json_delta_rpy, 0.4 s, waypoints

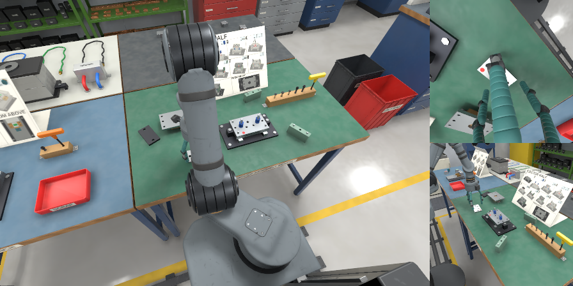R 454 72 40, 1 0 -100, -99 13 -1, 99. Base. Camera 8 146 748, 54 -18 -82, -31 -95 0

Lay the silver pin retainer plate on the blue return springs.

{"arm": {"position": {"x": -3.5, "y": -3.4, "z": -25.8}, "rotation": {"roll": 0.0, "pitch": 0.1, "yaw": 0.0}}}
